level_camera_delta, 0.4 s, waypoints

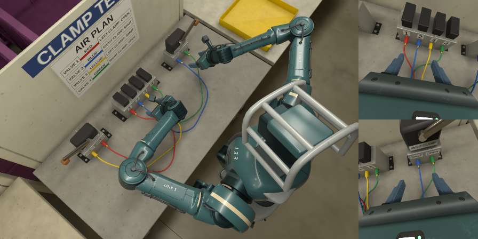R 75 1057 710, -52 76 39, 60 0 80, 71. L -119 1058 461, -51 76 40, 61 0 79, 71. Base. Camera 1213, -1 94 35, 100 1 0

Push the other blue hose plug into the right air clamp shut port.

R513492491500500500504 L513492490500500500504 B500500500
